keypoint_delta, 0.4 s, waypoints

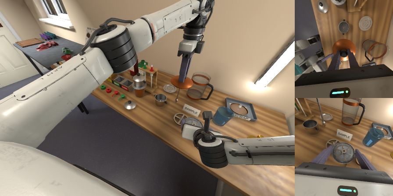R 231 465 289, 24 65 72, 95 0 -32, 95. L 165 282 425, 3 100 -2, 53 0 85, 29. Base. Camera 530, 0 70 71, 100 0 0

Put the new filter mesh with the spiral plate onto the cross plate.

R470506558511501497490501504 L502499495493501487507501511
